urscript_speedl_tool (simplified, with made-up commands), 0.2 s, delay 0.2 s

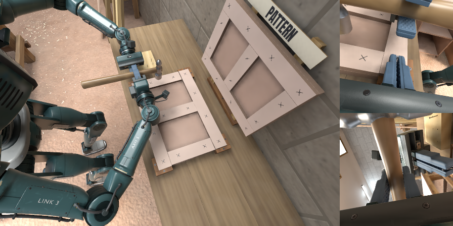R -113 517 431, -35 0 94, 1 100 0, 23. L -117 596 436, 31 40 -86, -94 0 -34, 3. Base. Camera 646, 4 90 43, 100 -5 0

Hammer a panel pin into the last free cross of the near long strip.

right: speedl(in_tool([0.000, 0.000, 0.000, 0.00, 0.00, 0.00]), a=5)
right: rq_move(254)
left: speedl(in_tool([-0.013, -0.002, 0.006, 0.00, 0.00, 0.00]), a=5)
left: rq_move(244)
set_base([0.000, 0.000, 0.00])
